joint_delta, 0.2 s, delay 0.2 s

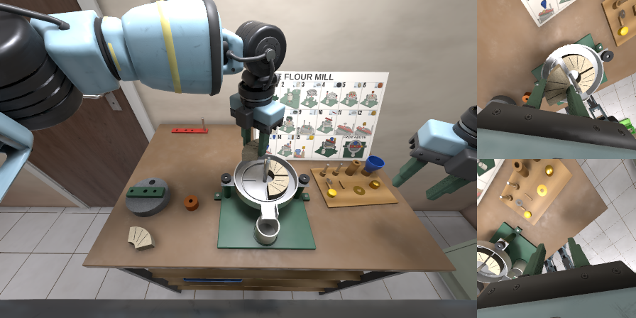R joints 140 75 -97 127 -74 100 85, 368 -341 201, 0 0 -100, -53 -85 0, 44. L joints 134 4 -100 77 -66 85 25, 497 -40 187, -4 -4 -100, -71 -70 5, 40. Torso joints 427. Base. Head 0 47. Camera 183 0 476, 68 0 -73, 0 -100 0

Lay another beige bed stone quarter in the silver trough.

L493501496508493491503494 B500500500 E500499
